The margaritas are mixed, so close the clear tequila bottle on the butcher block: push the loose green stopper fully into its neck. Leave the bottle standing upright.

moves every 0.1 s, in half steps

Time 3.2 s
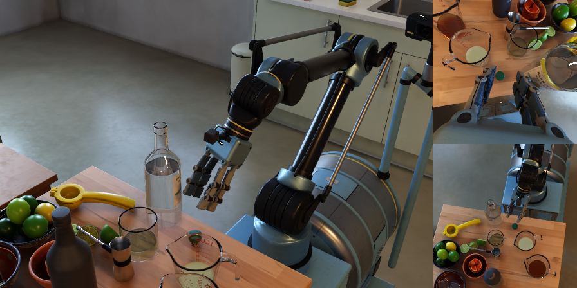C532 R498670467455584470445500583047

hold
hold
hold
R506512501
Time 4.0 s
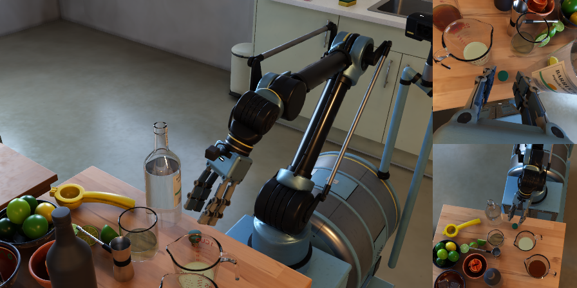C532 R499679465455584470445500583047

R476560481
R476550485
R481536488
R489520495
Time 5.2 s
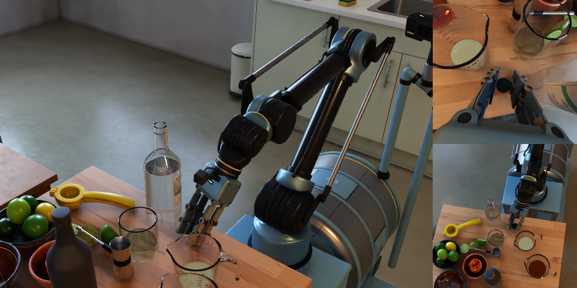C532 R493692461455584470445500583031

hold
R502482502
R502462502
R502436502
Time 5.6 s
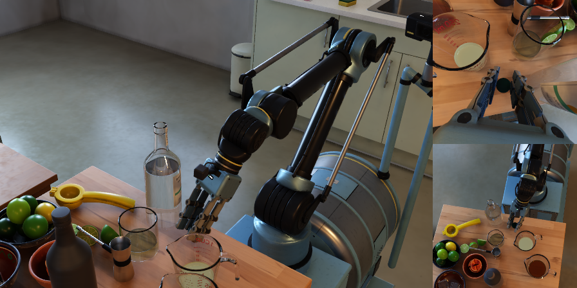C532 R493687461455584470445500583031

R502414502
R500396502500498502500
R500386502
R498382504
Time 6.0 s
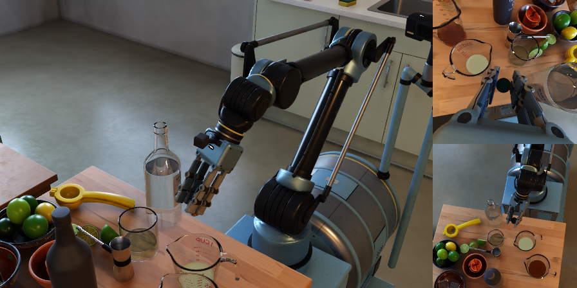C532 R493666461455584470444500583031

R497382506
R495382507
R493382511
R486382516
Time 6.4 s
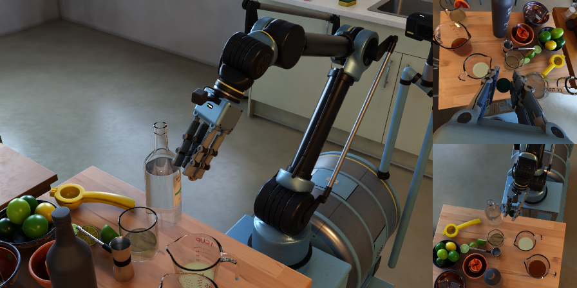C532 R492645463455584469444500583031

R479386524
R469394536
R458406549
R448432558
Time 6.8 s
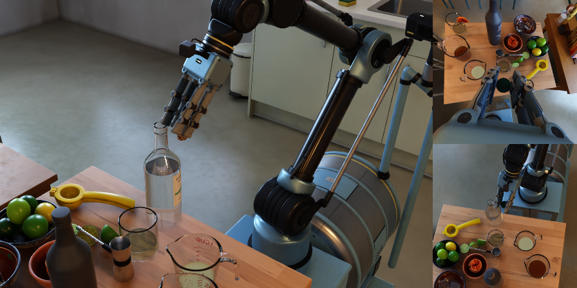C532 R485622470455584469443501582031

R446460560502502502500
R453486555
R464500544
R476506529
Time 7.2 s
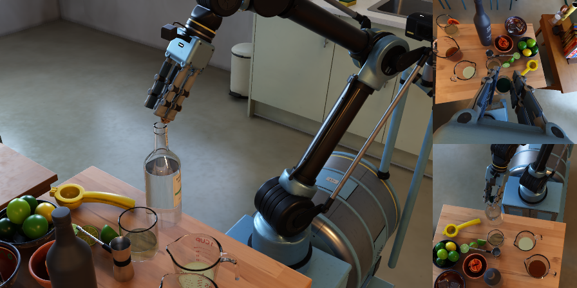C532 R477619478455584469444500583031

R486506518
R493502511
R497500508
hold
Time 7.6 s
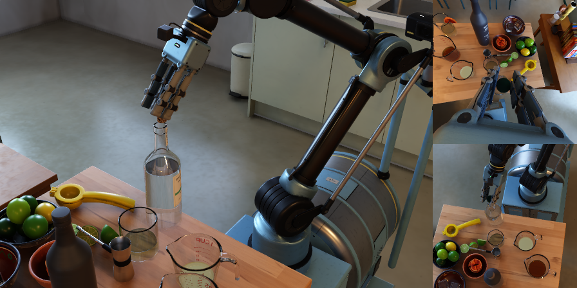C532 R475620480454584470444499583031

hold
hold
hold
hold
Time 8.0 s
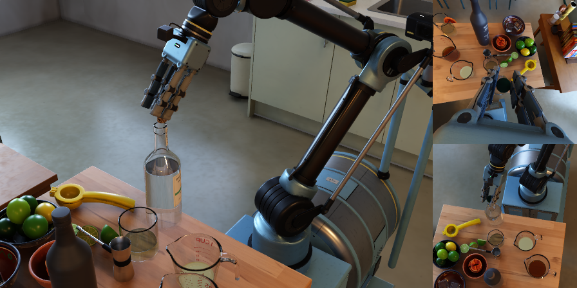C532 R475620480454584470444499583031

R499500506
hold
R501498506
hold
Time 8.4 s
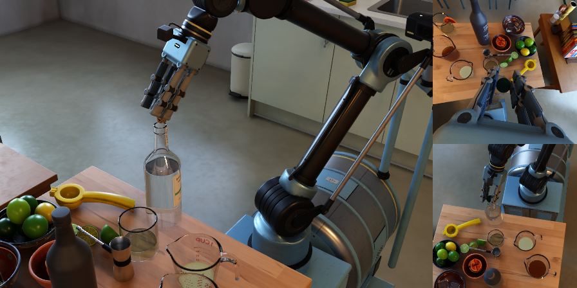C532 R475620481454584470444499583031

hold
R500500504
R496502503
R494504503
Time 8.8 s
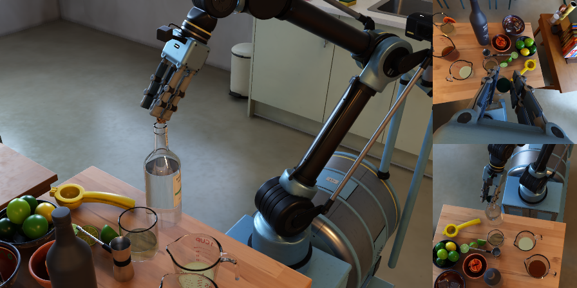C532 R474620481454584470444499583031

R494506503
R498508504
R500508504
R501508504
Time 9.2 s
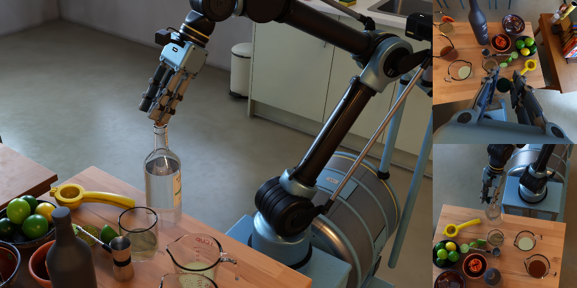C532 R474622481454584470444499583031

R501508504
R501510504
R500510504
R500508504
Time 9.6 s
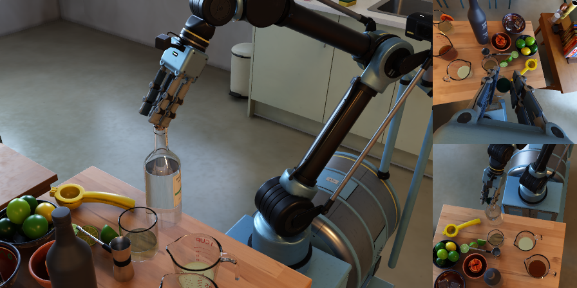C532 R474625481454584470444499583031

R501508504
R501508504
R501508504
R500506504
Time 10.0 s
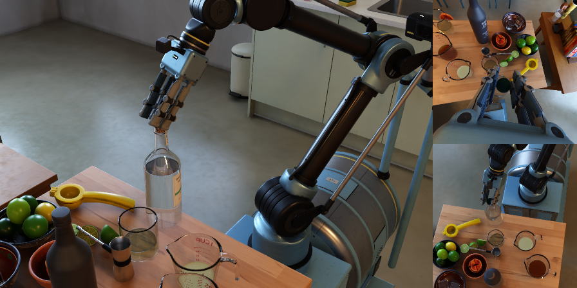C532 R474626481454584470444499583031

R500510504
R500512504
R500514504
R500518504
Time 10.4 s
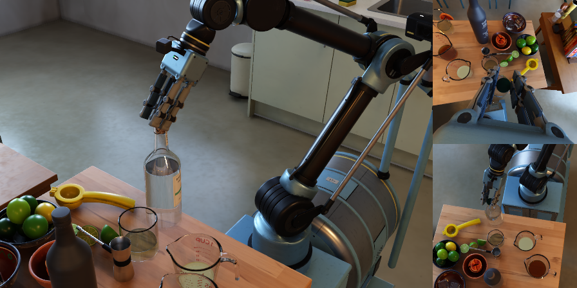C532 R474627481454584470444500583031

R500498504
hold
hold
hold
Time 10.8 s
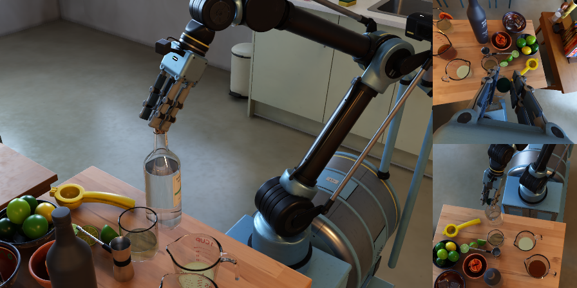C532 R474627481454584470444499583031

hold
hold
R501492504
hold
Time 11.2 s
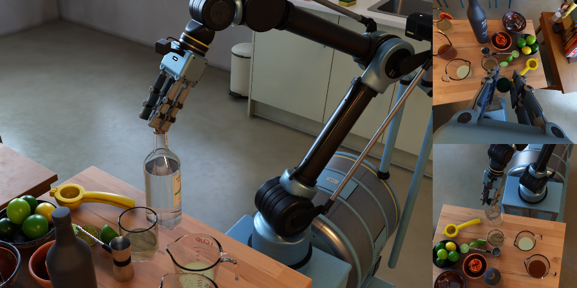C532 R474627481454584470444499583031

hold
hold
R502498502
hold
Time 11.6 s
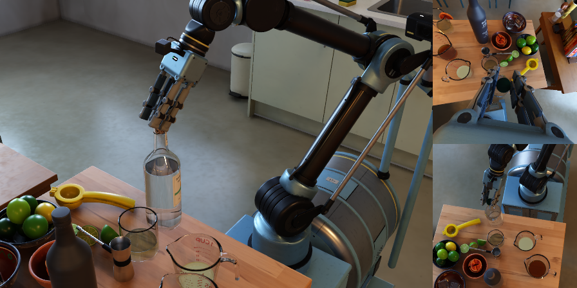C532 R474627480454584470444499583031

R501498504
hold
R501498504500500500525
hold
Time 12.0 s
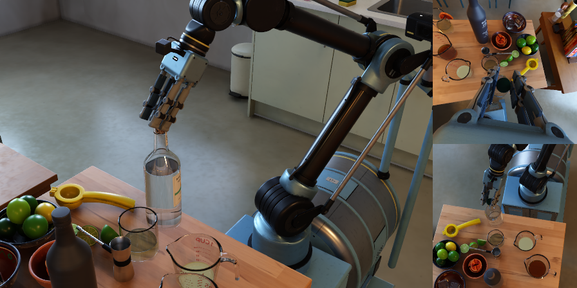C532 R474627480454584470444499583034

hold
hold
R500498504500500500508
R507484509
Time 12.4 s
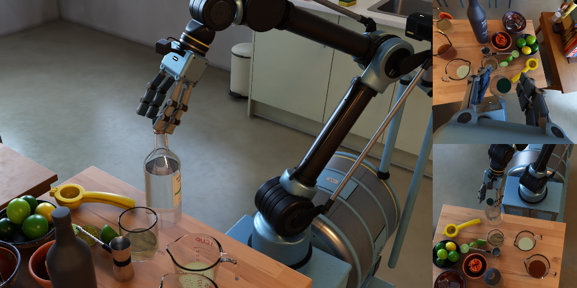C532 R474627480454584470444499583064

R516464516
R531436526
R542418534
R548414534
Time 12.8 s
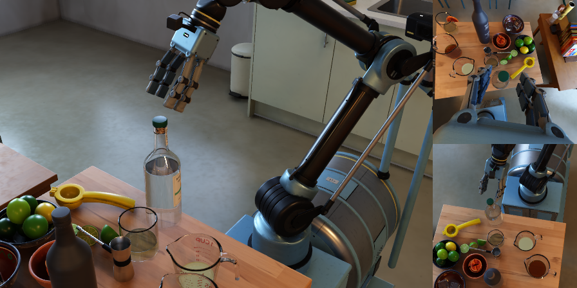C532 R481613485454584470444499583064

R542424532
R529444524
R518464518
R509482511
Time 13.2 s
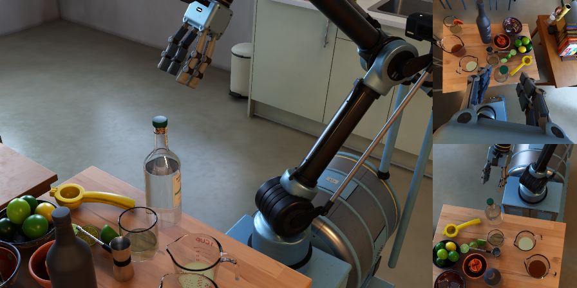C532 R486603489454584470444499583064

hold
hold
hold
hold
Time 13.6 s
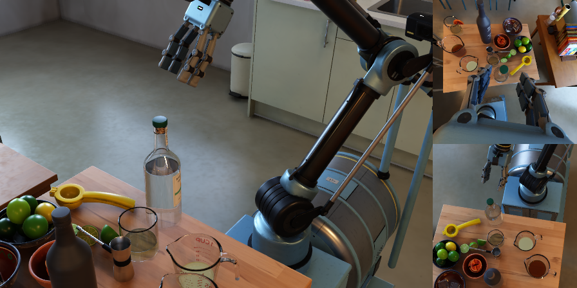C532 R486603489454584470444499583064

hold
hold
hold
hold
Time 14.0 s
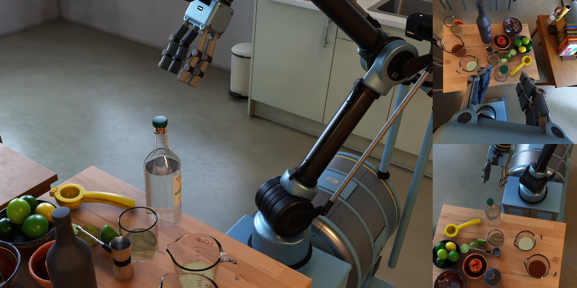C532 R486603489454584470444499583064

hold
hold
hold
hold
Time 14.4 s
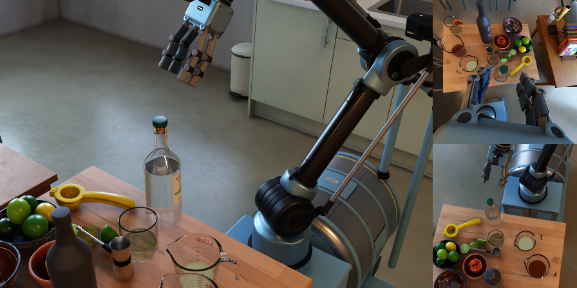C532 R486603489454584470444499583064

hold
hold
hold
hold
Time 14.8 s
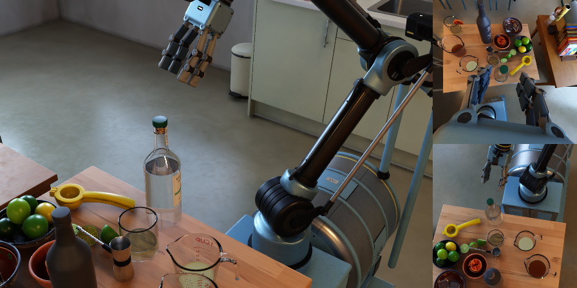C532 R486603489454584470444499583064

done
